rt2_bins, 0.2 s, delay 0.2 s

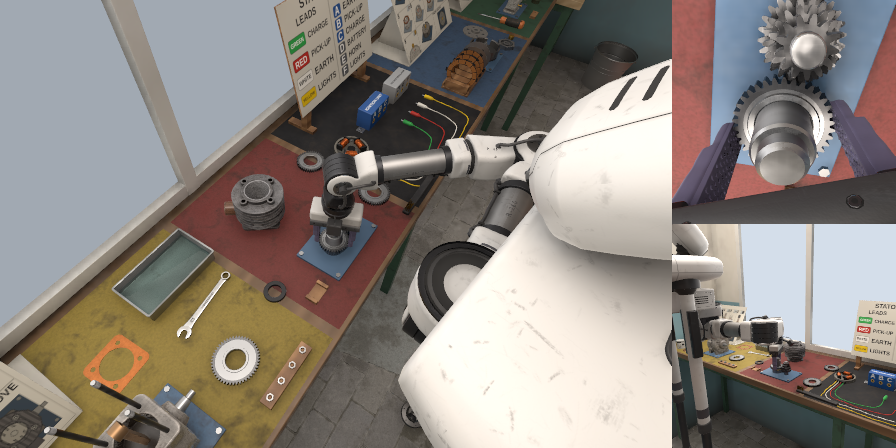R 551 -104 46, 1 0 -100, -82 -57 -1, 70. Base. Camera 234 284 808, 37 -45 -81, -73 -68 5

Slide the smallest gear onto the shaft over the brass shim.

0 128 128 128 128 128 128 116 128 128 128
